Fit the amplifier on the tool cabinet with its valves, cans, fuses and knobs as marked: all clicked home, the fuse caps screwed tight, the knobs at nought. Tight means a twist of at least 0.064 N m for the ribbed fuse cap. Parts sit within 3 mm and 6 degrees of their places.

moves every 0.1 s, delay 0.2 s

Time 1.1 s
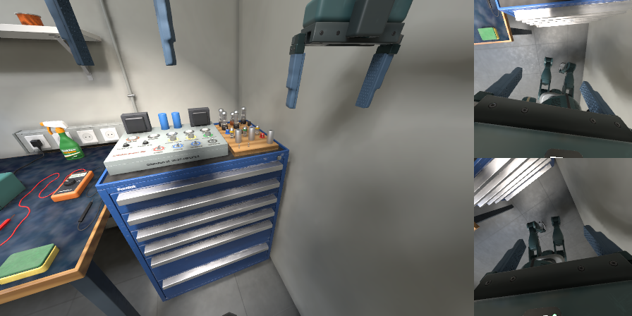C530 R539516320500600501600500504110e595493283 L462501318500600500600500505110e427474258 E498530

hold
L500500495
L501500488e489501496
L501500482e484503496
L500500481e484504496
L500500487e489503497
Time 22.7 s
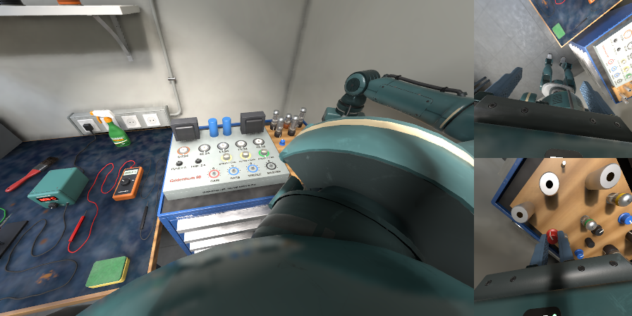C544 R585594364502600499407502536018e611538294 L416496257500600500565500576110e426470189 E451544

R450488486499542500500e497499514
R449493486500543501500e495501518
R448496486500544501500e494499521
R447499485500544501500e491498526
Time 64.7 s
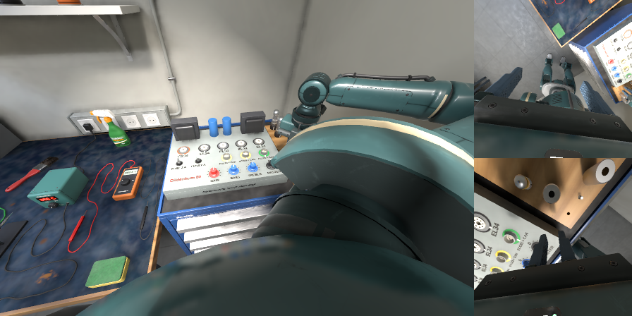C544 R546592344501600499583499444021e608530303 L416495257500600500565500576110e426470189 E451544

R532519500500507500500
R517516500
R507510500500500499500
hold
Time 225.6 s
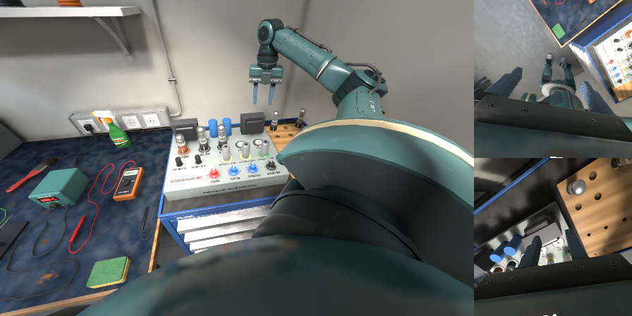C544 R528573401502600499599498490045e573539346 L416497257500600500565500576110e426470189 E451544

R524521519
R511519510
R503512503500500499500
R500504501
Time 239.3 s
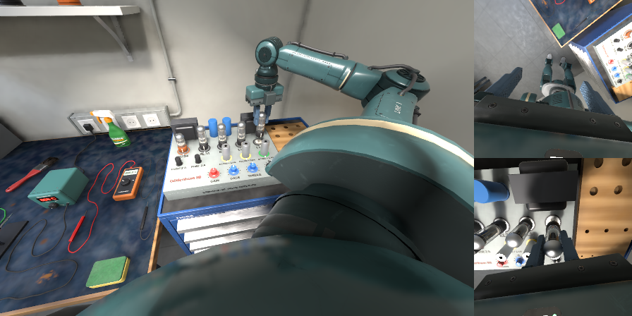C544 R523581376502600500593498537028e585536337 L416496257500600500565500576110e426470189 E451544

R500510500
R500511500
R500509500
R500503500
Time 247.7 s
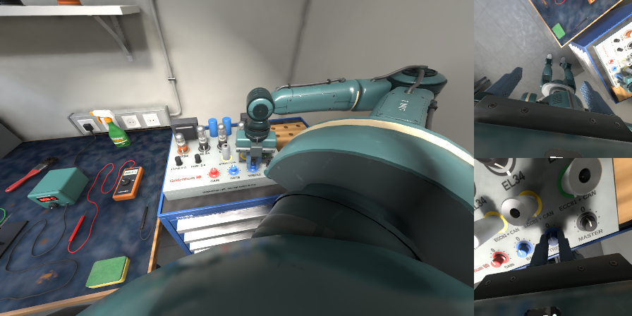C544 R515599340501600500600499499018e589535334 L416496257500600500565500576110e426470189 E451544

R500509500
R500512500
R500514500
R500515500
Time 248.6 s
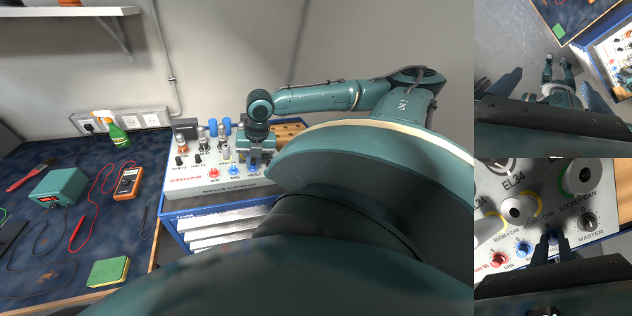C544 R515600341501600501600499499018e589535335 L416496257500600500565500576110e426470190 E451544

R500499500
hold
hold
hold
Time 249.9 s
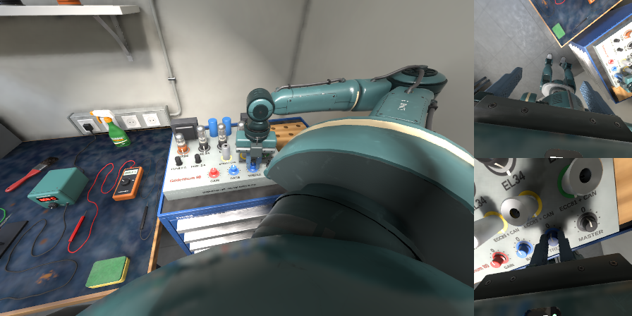C544 R515599340501600500600499499023e589534334 L416496257500600500565500576110e426470189 E451544

R501490500
R502479501500499500500
R504473503500497500500
R506472505500495500523
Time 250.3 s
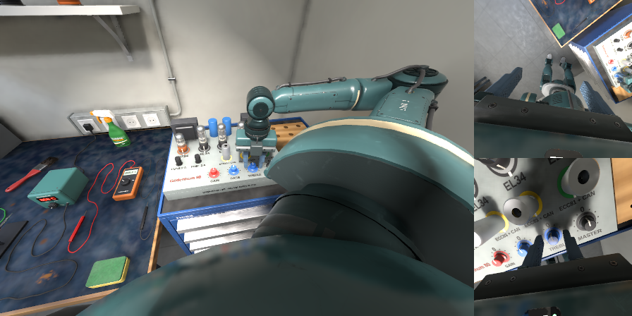C544 R515597340501600500600499499037e589534333 L416496257500600500565500576110e426470189 E451544

R508472506500493499500
R509472506500492499500e505502496
R510472506500492500500
R510473507500493500500
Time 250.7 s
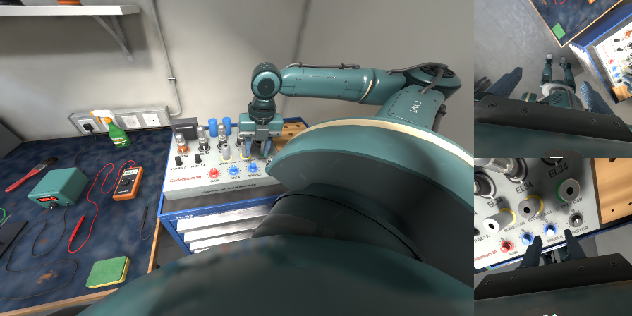C544 R518585342502600501600498506047e591533331 L416496257500600500565500576110e426470189 E451544

R509477506499494500500
R507482506499494500500
R504491504
R502498501
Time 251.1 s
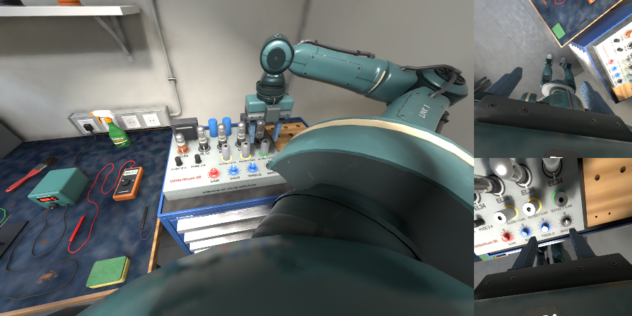C544 R521575345502600500599498516060e593533329 L416496257500600500565500576110e426470189 E451544

R500500500
hold
hold
hold
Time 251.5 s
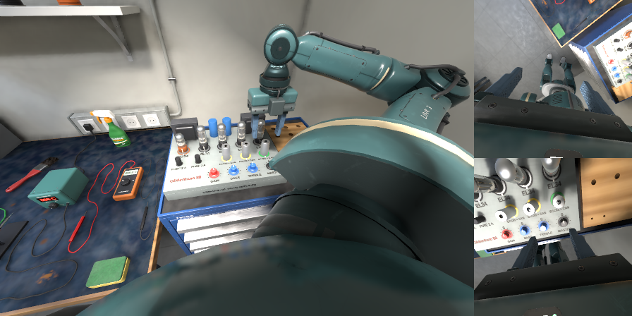C544 R523571346502600500598498520060e593533329 L416496257500600500565500576110e426470189 E451544

hold
hold
hold
hold
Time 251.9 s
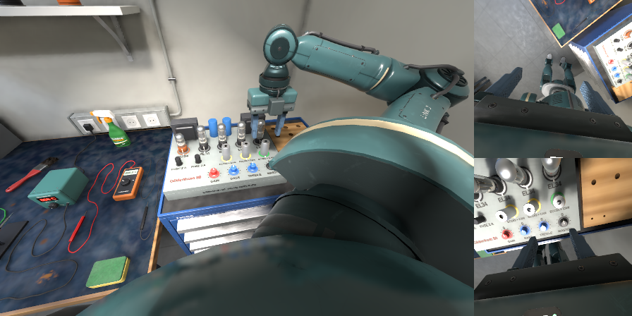C544 R523571346502600500598498520060e593533329 L416496257500600500565500576110e426470189 E451544

hold
hold
hold
hold
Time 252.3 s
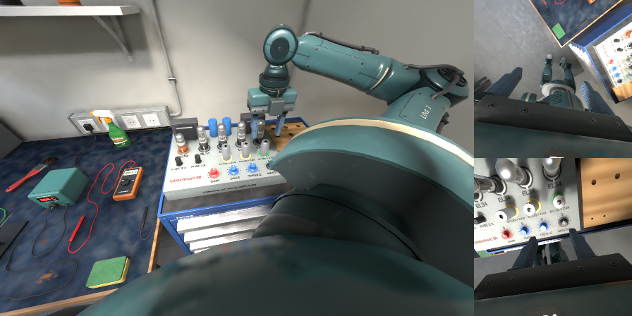C544 R523571346502600500598498520060e593533329 L416496257500600500565500576110e426470189 E451544

done
